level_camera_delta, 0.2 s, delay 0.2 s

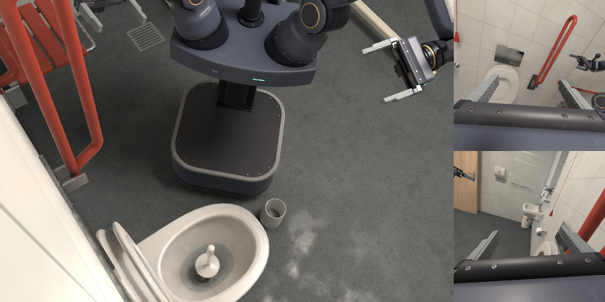R -172 831 746, 61 7 -79, -72 -36 -59, 110. L 412 832 631, -92 7 -39, -39 -27 88, 110. Camera 2041, 8 89 45, 100 -9 0

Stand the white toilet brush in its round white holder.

R500530500 L499530500
